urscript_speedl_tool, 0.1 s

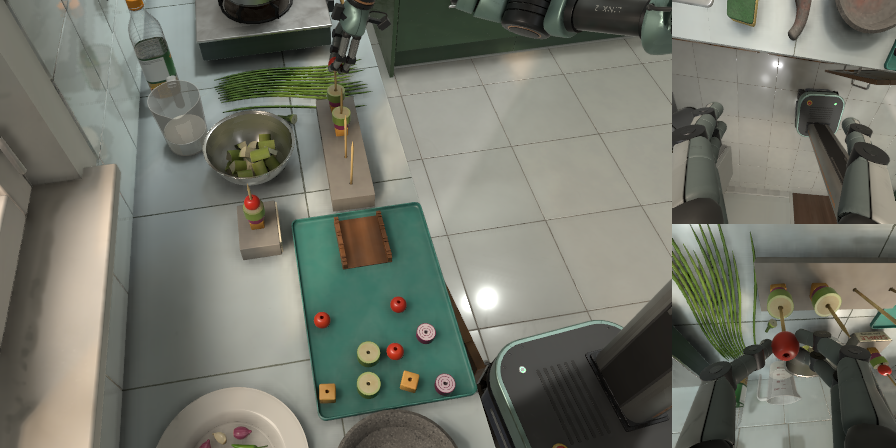R -24 821 1007, -36 93 -12, 20 -5 -98, 21, tips 0 -19 145, 12 20 146, -12 18 146. L 361 735 29, 0 100 0, -25 0 97, 126, tips 0 75 145, 12 -74 147, -12 -74 147. Base. Camera 1014, -2 82 57, 100 3 0

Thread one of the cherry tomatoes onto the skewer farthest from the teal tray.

speedl(in_tool([0.028, -0.009, 0.060, 0.00, 0.00, 0.00]), a=5) # right
rq_move(243) # right
set_thumb([0.000, 0.000, 0.000]) # right
set_index([0.000, 0.000, 0.000]) # right
set_middle([0.000, 0.000, 0.000]) # right
speedl(in_tool([-0.002, -0.003, 0.000, 0.00, 0.00, 0.00]), a=5) # left
rq_move(0) # left
set_thumb([0.000, 0.000, 0.000]) # left
set_index([0.000, 0.000, 0.000]) # left
set_middle([0.000, 0.000, 0.000]) # left
set_base([0.000, 0.000, 0.00])
